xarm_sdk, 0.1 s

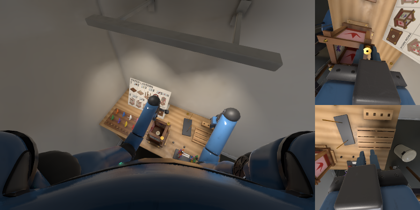R 369 -392 257, 9 -6 -99, -22 -98 3, 18. L 461 23 214, 0 0 -100, 91 -42 0, 25. Base. Camera 100 0 965, 54 0 -84, 0 -100 0
right.set_servo_cartesian([369.2, -392.5, 257.1, 178.0, -5.9, -12.3])
right.set_gripper_position(159)
left.set_servo_cartesian([460.7, 22.5, 214.2, 180.0, -0.3, 64.9])
left.set_gripper_position(223)
base.move(0.0, 0.0, 0.0)

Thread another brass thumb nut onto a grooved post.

left.set_servo_cartesian([460.9, 22.5, 212.9, 180.0, -0.3, 53.4])
left.set_gripper_position(4)
base.move(0.0, -0.2, 0.0)
